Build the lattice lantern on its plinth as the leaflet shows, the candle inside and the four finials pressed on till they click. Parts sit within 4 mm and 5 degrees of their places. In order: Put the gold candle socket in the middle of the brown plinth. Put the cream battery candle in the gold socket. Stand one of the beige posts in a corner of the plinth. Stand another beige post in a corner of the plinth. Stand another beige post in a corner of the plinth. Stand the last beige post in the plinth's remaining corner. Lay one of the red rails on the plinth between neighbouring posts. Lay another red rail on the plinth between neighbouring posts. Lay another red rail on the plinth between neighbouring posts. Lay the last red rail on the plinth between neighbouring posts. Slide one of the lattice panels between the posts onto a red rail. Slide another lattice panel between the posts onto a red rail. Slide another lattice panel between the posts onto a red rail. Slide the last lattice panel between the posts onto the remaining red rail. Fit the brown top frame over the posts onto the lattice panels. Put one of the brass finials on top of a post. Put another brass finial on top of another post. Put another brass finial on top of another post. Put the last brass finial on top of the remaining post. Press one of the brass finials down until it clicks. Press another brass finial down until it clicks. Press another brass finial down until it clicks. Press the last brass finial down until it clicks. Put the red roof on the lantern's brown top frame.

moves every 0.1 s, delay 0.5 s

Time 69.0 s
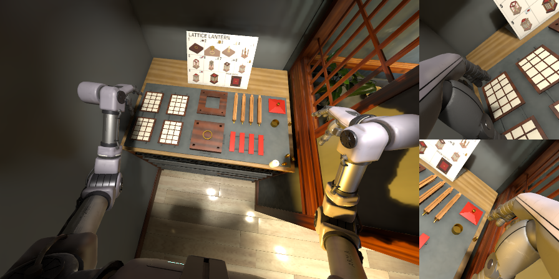C569 R605621309500600500513500599096t515488623i526605624m505606625r484606622l460602603e601631228 L411650357500600500487500401096t515512623i526395624m505394625r484394622l460398603e412632258

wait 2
Rr501490501l500498501
Rr504458494l505476507
Rr505437467l511447495
Rr503450447l512440467
Rr501479458l507463454
Rr500497480l501490466
Rr500499493l499502485
Rr500500495l500501494
R500505504500499500500t500503501i500497501m500496500
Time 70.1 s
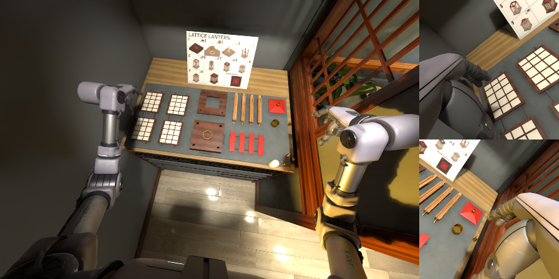C569 R605621309500600500513500599096t515488623i526605624m505606625r488561613l466574609e601631228 L411650357500600500487500401096t515512623i526395624m505394625r484394622l460398603e412632258

R500514510499497501500t500507501i499493501m500493500
R499527520498494502500t500510501i499490501m500490500
R499541531498491502500t500511500i499490500m500490500
R498550537499490501500t500510500i499491500m500489500
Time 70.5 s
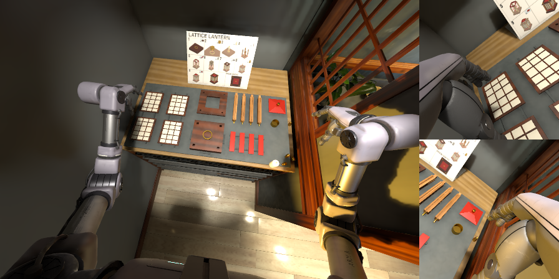C569 R605621309500600500513500599096t515488623i526605624m505606625r489540570l473538563e601631228 L411650357500600500487500401096t515512623i526395624m505394625r484394622l460398603e412632258

R496557539500489499500t500502500i500501500m500499500
R495559540501488496500t500515500i500493500m500492499r500500498l500500498
R495558539503488494500t500503500i500499500m500498500r500500499l500500499
R494559538505487491500t500502500i500497499m500496500
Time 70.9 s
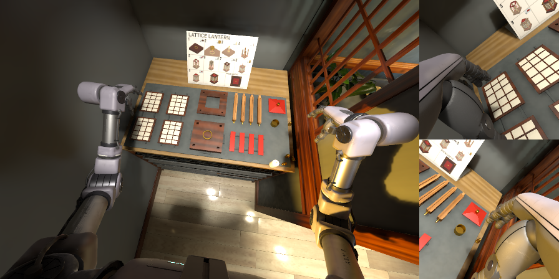C569 R605628314498600498508502600089t515495624i525598626m505599625r489540566l473538560e598633230 L412650357500600500487500401096t515512623i526395624m505394625r484394622l460398603e412632258

R493561537506486487500t500501500m500499500r500500501l500500501
R492558534506487485500t500499500i500498500m500499500
R493554529506488484500
R495543521506490486500
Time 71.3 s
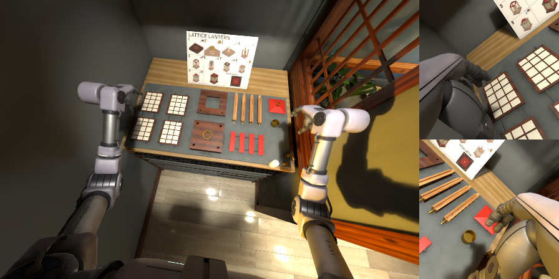C569 R603651330500600496491504600072t515505625i525592626m505591625r489540566l473538559e585636238 L411650357500600500487500401096t515512623i526395624m505394625r484394622l460398603e412632258

R498528511504494491500
R501516505503497495500
hold
hold
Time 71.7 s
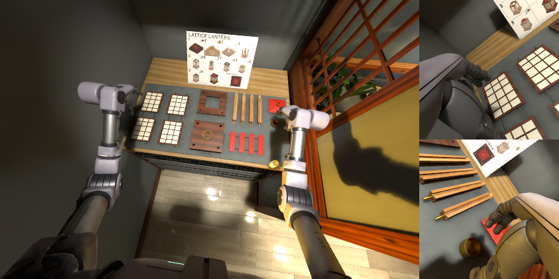C569 R601677347516599504472501596064t515509625i524588625m505587625r489540566l473538559e574634247 L411650357500600500487500401096t515512623i526395624m505394625r484394622l460398603e412632258

R500501500 L502500500
R501505502t500503500i500497500m500496500 L510501500500501498500
R503510503t500504500i500496500m500495500 L522503500500502495500
R504513503t500504500i500496500m500495500 L540504499501503491500
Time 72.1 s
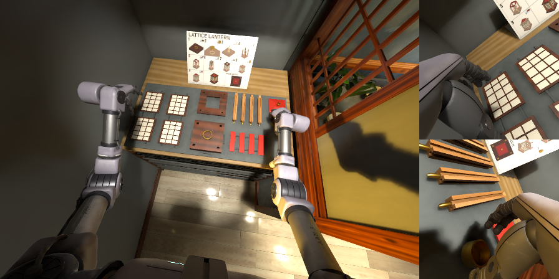C569 R600690353528595511462500593065t515507624i524587626m505587625r489540566l473538560e570632252 L411650357500600500487500401096t515512623i526395624m505394625r484394622l460398603e412632258

R505514502t500504500i500496500m500495500 L555505498501504488500
R504510501t500504500i500495500m500495500 L561505498501504487500
Rt500504500i500495500m500495500 L558504497501503487500
R500501500t500504500i500495500m500495500 L545503497500502490500
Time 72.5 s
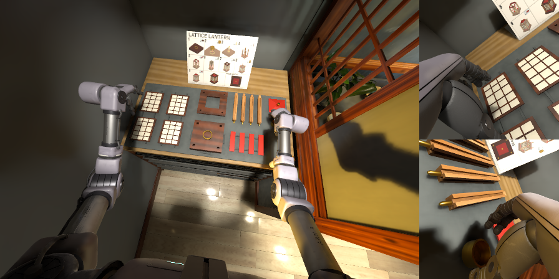C569 R601692353529595512462499592064t515508624i524586626m505586625r489540566l473538560e570631252 L413650357501600500487500401096t515512623i526395624m505394625r484394622l460398603e413633258

Rt500504500i500495500m500495500 L528502498500502493500
Rt500504500i499494500m500495500 L514500500
Rt500504500i499494500m500495500 L504500500
Rt500499500i499494500m500501500
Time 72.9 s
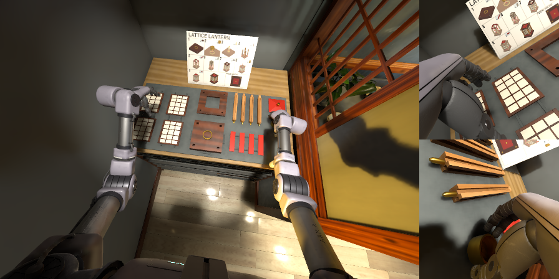C569 R602697354529595512462500592052t515513624i524581626m505579625r489540566l473538560e571628255 L436652356517598501482504402096t515512623i526395624m505394625r484394622l460398603e425637258

Ri499494500m500501500
R500499500t500508499i500497499m500496499
R499496500t501521496i499493498m500490497r500500497l500500498
R498489500t502523495m500490497
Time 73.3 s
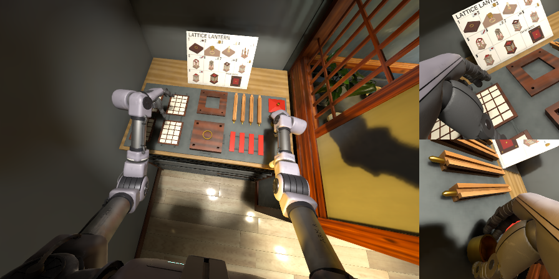C569 R602697354529595512462499592043t515517625i523575626m505574625r489540566l473538560e571628255 L450653355528596501480507402096t515512623i526395624m505394625r484394622l460398603e433639257

R498483499t502522495i499490497m500490497r500500497l500500497
R498481499t502522495i499489497m500489497r500500497
R499485499t502525494i499487497m500487496l500500498
R499491500t502528492i499486496m500486495r500500497l500500498
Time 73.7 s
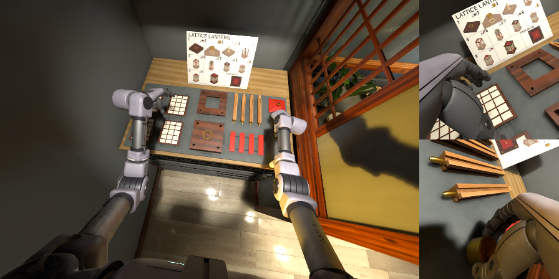C569 R602697354529595512462499592041t515516625i522569626m505573625r489540566l473538560e571628255 L451653355528596501480507402096t515512623i526395624m505394625r484394622l460398603e433639257

Rt503531491i499485496m500485495r500500497l500500498
Rl500500498
Rr500501497l500501498
R500499500l500501498 L500499500
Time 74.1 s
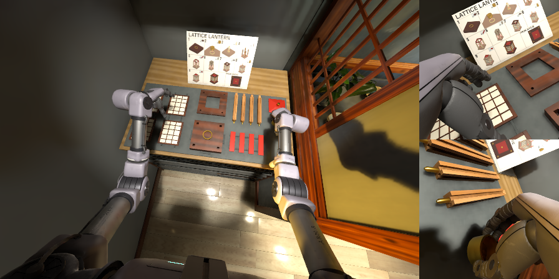C569 R602691354529595513462499592037t515519624i523570625m505572625r489540562l473538557e570631253 L451653355528596501480507402096t515512623i526395624m505394625r484394622l460398603e433639257

R500495500e500495501 L500496500e499496500
R500489500r500501499l500501498e500489501 L500490500e499489500
R500483501e500482501 L500483500e500483500
R500477500e500480500 L500477500e499479501
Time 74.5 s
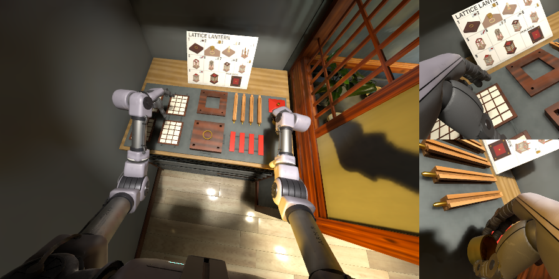C569 R601689354529595512462499593037t515519624i523570625m505572625r489540559l473538554e570631252 L450653355528596501480507402096t515512623i526395624m505394625r484394622l460398603e433639257

R500472500e500479499 L500472500e499477502
R500476500e500479500 L500475501e500478502
R500478500e500478501 L500477500e500479501
R500479500e500478501 L500480500e500479500
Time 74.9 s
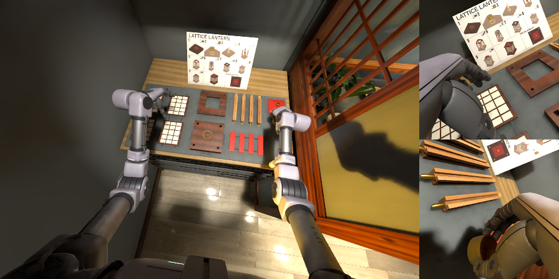C569 R601688354529595512462499592037t515519624i523570625m505572625r488541556l473539552e570630252 L450652355528596501479507402096t515512623i526395624m505394625r484394622l460398603e433638257

R500479500e500479501 L500480500e500479500
R500479500e500479501 L500480500e500479500
R500479500e500479501 L500479500e500479500
R500480500e500479501 L500479500e500479500
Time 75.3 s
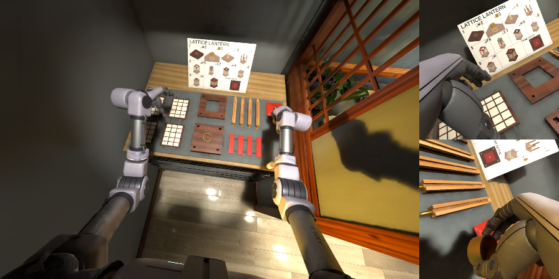C568 R600686354529595512462499592037t515519624i523570625m505572625r488542556l472539551e569630252 L449650356528596501480507402096t515512623i526395624m505394625r484394622l460398603e432638258

R500483500e500479501 L500482500e500480499
R500488500e500481502 L500488500e500483498
R500494500
hold
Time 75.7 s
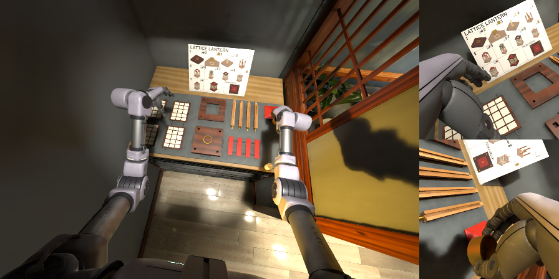C569 R600690352529595512462499593037t515519624i523570625m505572625r488542556l472539551e568634250 L449654354528596501479507402096t515512623i526395624m505394625r484394622l460398603e431642256

hold
R500499500
hold
B500501500
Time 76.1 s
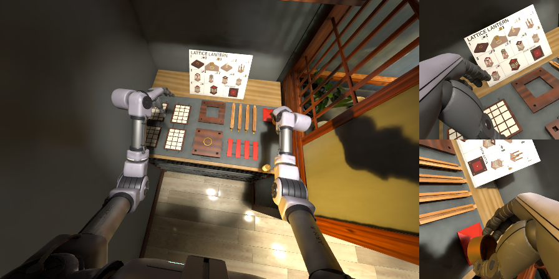C569 R597691351529595512464499593037t515519624i523570625m505572625r488542556l472539551e563633250 L446654355528596500478507403096t515512623i526395624m505394625r484394622l460398603e426641257

B498509500
B496522500
B494536500
B492548501
B491555501
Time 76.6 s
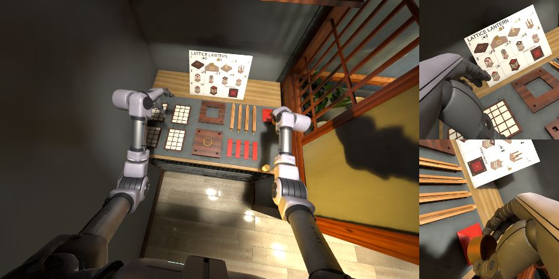C568 R597688358529595513461499592037t515519624i523570625m505572625r488542556l472539551e567630257 L446652359528596501480507402096t515512623i526395624m505394625r484394622l460398603e430638260

B491556500
B491554500
B492547500
B494537500
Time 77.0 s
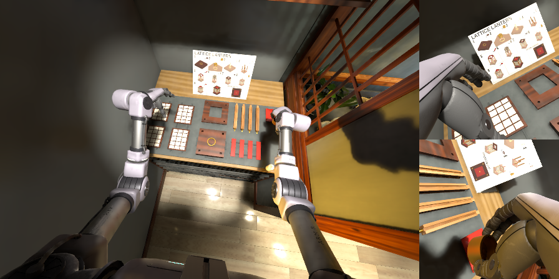C569 R597689353529595512462499593037t515519624i523570625m505572625r488542556l472539551e565631252 L446653355528596501479507402096t515512623i526395624m505394625r484394622l460398603e428640257

B496523500
B498509500
hold
hold
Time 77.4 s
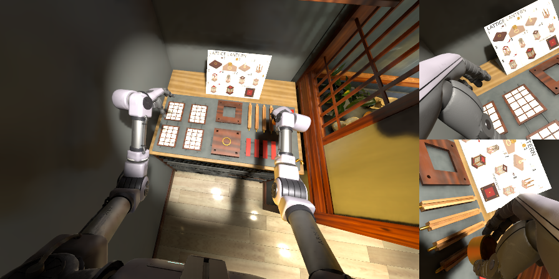C569 R596689355529595513462499592037t515519624i523570625m505572625r488542556l472539551e565632253 L445653356528596501480507402096t515512623i526395624m505394625r484394622l460398603e428640257

hold
hold
hold
hold
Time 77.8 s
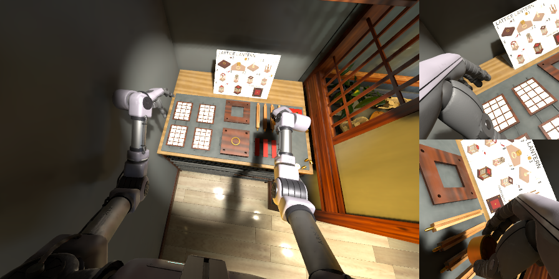C569 R598688355529595512462499593037t515519624i523570625m505572625r488542556l472539551e567630253 L447651356528596501479507402096t515512623i526395624m505394625r484394622l460398603e429638258

R492503498499496500500
R482508495497491500500
R468514490495484500500
R457517487494478500500
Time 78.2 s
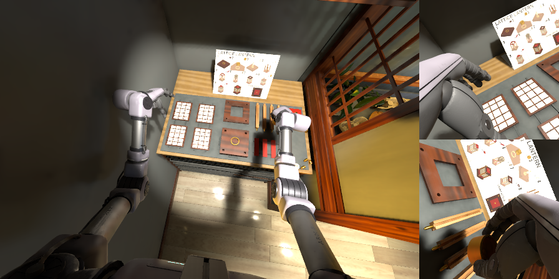C569 R600689352529595513462499592037t515519624i523570625m505572625r488542556l472539551e569632250 L449653353528596501480507402096t515512623i526395624m505394625r484394622l460398603e432640254

R450520484494474500500
R449520483496472501500
R448520481498471502500
R449520481500471502500
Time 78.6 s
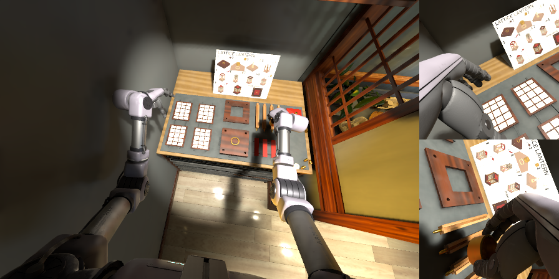C569 R595692350528595512453502588037t515519624i523570625m505572625r488542556l472539551e568632250 L449653353528596501480507402096t515512623i526395624m505394625r484394622l460398603e432640254

R448521480502471503500
R451521480503474504500
R459521482504479503500
R468521485504484503500
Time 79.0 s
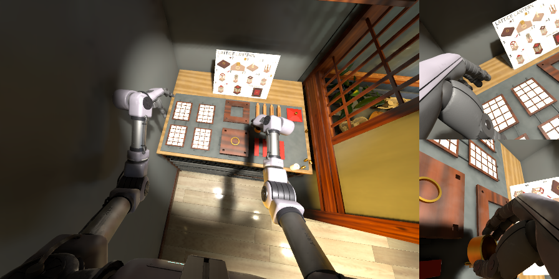C569 R573700343522596516422508562037t515519624i523570625m505572625r488542556l472539551e561635248 L449653353528596501480507402096t515512623i526395624m505394625r484394622l460398603e432640254

R481516491503490502500
R492510496501495501500
R498504499
R500501500500500500500
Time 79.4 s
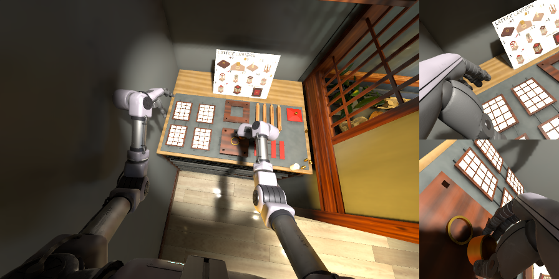C569 R550710335510596526403503526037t515519624i523570625m505572625r488542556l472539551e554637245 L449653353528596501480507402096t515512623i526395624m505394625r484394622l460398603e432640254

Rt504531491m500484494r500501500l500501500
hold
hold
R500501500501500500500
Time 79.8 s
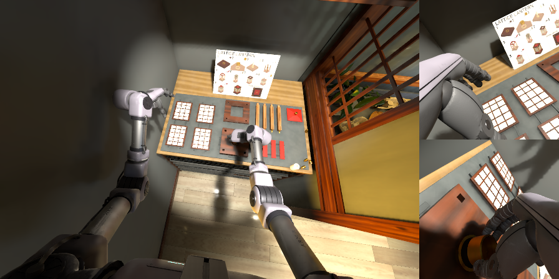C569 R542716331504595531401500512037t515519624i523570625m505572625r488542556l472539551e551638244 L449653353528596501480507402096t515512623i526395624m505394625r484394622l460398603e432640254

R501502499503500501500
R501504498504500501500
R501506498503500501500
R500507499502500500500
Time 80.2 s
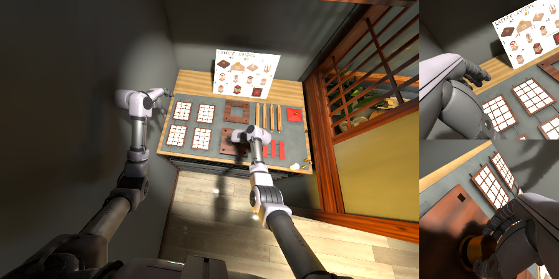C569 R543716331504595531401500513037t516519624i523570625m505572625r488543556l472540551e551638244 L449653353528596501480507402096t515512623i526395624m505394625r484394622l460398603e432640254

R501507500
R500505500
R500503500
hold
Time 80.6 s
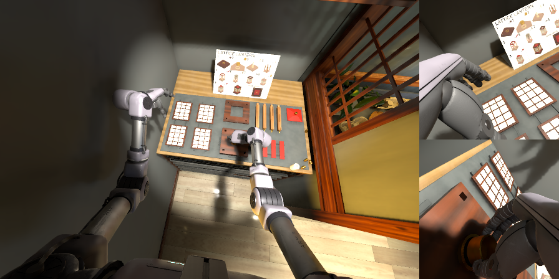C569 R543717331503594535401498513037t516519624i523570625m505572625r488543556l472540551e551639243 L449653353528596501480507402096t515512623i526395624m505394625r484394622l460398603e432640254

hold
Rt502524494i499488497m500488496
Rt501508499i500496499m500496499
Rt500499500i500501500m500501500
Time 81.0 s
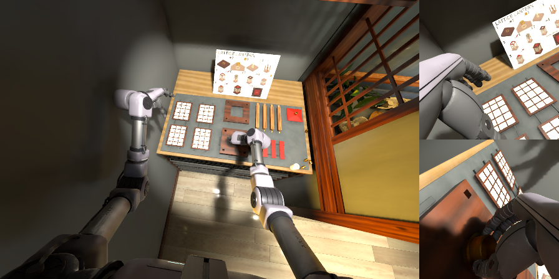C569 R543720331503593536401498513037t516519624i523570625m505572625r488543556l472540551e552638243 L449653353528596501480507402096t515512623i526395624m505394625r484394622l460398603e432640254

hold
R500500499i500501500
R500498499500500501500t501500500m500501500
R502492498t500498500i500503500m500503500
R506484495498502502500t500494500i501507500m500507500r500499503l500499502
R519478489494507505500t499493500i501509500m500508500r500499505l500499504
R534476485491511508500t499496500m500505500r500499505l500499504
R549482481489515509500r500499505l500499505
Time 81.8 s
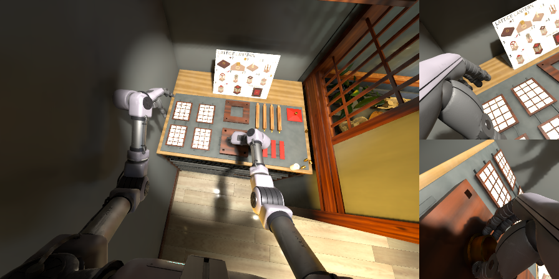C569 R543720331503593536401499513041t515517624i523572625m505574625r488543556l472540551e552638243 L449653353528596501480507402096t515512623i526395624m505394625r484394622l460398603e432640254

R560488479487519509500r500499505l500499504
R564494476488520507500r500499504l500499504
R565497475489519505500
R564499474490519504500
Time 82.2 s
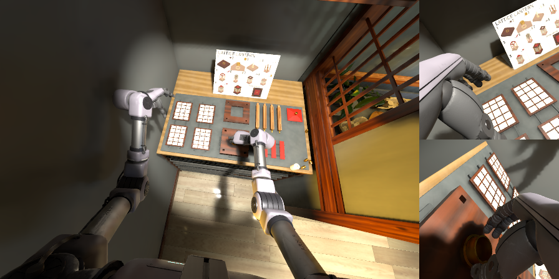C569 R545715329501594533401496516049t516513624i523577625m505579625r488542558l472540552e554642238 L449653353528596501480507402096t515512623i526395624m505394625r484394622l460398603e432640254

R566498474491520502500
R565498474492519501500
R564499473493519500500
R562501473495520499500
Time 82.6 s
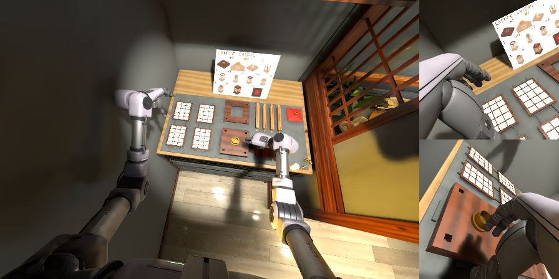C569 R571708318496599516411489544056t515511624i524582625m505582625r489541565l473538558e571644229 L449653353528596501480507402096t515512623i526395624m505394625r484394622l460398603e432640254

R561504472497521498500
R554510475499518497500
R544516480500515496500
R529517487501510497500
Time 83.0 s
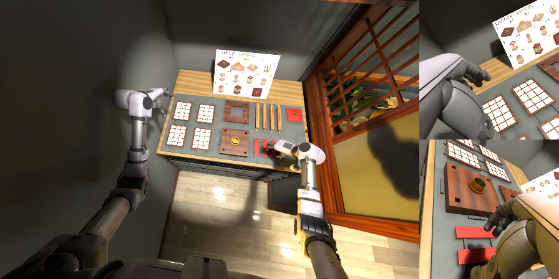C569 R599707306494600503428494569056t515511624i524582625m505582625r489540566l473538560e590641219 L449653353528596501480507402096t515512623i526395624m505394625r484394622l460398603e432640254

R515514492501506498500
R505507497
hold
hold
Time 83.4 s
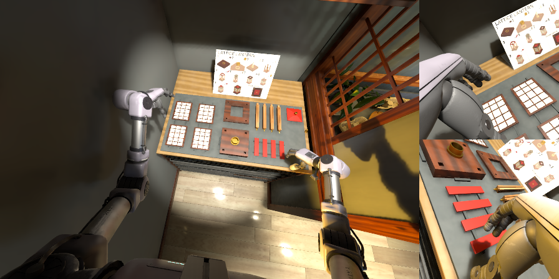C569 R626709295497600499452499588056t515511624i524582625m505582625r489540566l473538560e603635209 L449653353528596501480507402096t515512623i526395624m505394625r484394622l460398603e432640254

hold
R500506501500500499500t500504500i500497500m500497500
R500512501t500505500i500495500m500495500
R499515500t500505500m500495500
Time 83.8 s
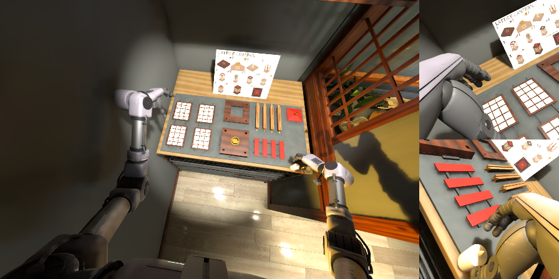C569 R634715291499600500462500592056t515511624i524582625m505582625r489540566l473538560e604634208 L449653353528596501480507402096t515512623i526395624m505394625r484394622l460398603e432640254

R499516500t500504500i500495500m500495500
R500511500t500504500i500495500m500495500
R500505500t500504500i500495500m500495500
Rt500504500i500495500m500495500
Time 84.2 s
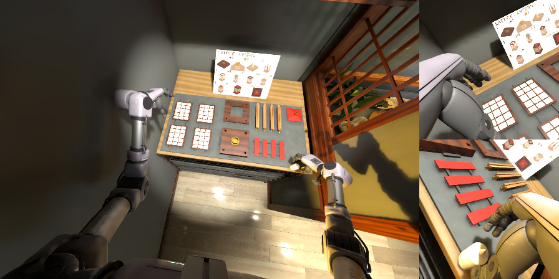C569 R635716291500600500462500592053t515513624i523580625m505581625r489540566l473538560e604635209 L449653353528596501480507402096t515512623i526395624m505394625r484394622l460398603e432640254

Rt500504500i500495500m500495500
Rt500504500i500495500m500495500
Rt500505500i500495500m500495500
Rt500500499i500495500m500500499
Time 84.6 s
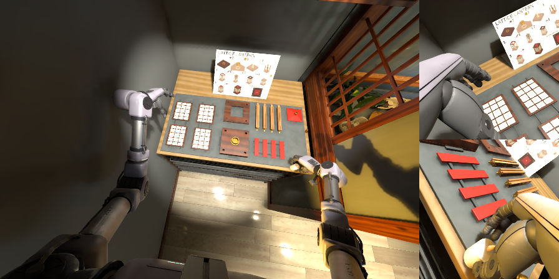C569 R634722291500600500462500592041t515518624i523574625m505574625r489540566l473538560e602635214 L449653353528596501480507402096t515512623i526395624m505394625r484394622l460398603e432640254

Rt500502500i500499500m500499500
R500496500t501514497i500495498m500494498r500500499l500500499
R499491501t502525494i499491497m500489497r500500497l500500497
R493484504500498501500i499490497m500489496
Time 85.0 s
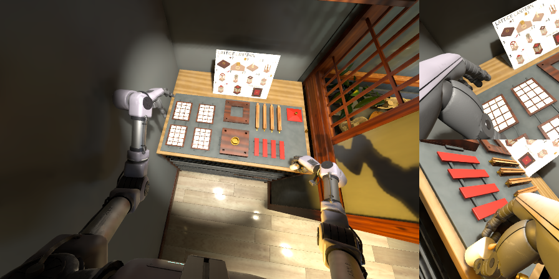C569 R634722291500600500462500592032t515521625i522568625m505569626r489540566l473538560e602635214 L449653353528596501480507402096t515512623i526395624m505394625r484394622l460398603e432640254

R484479509499496502500t502523494i499489497m500488496r500500497l500500498
R469481516498494503500r500500497l500500498
R455486524498492504500l500500498
R445490529498490504500r500500497l500500498
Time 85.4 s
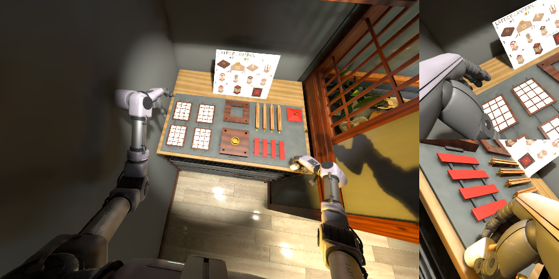C569 R634721291500600500462500592030t515522625i522566625m505568625r489540566l473538559e602635213 L449653353528596501480507402096t515512623i526395624m505394625r484394622l460398603e432640254

R442491530498489504500
R441491530498489503500r500501497l500501498
R441490529498489502500
R441489528499490502500
